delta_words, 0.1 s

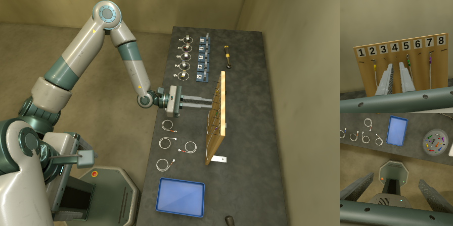R -225 492 77, 0 100 0, -8 0 -100, 128. L 138 683 408, 99 -1 -13, -13 0 -99, 18. Base. Camera 1842, -3 88 48, 100 3 0

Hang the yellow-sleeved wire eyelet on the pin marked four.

R right 0 L right 8 down 1 away 40 tipaway 0 B500500500
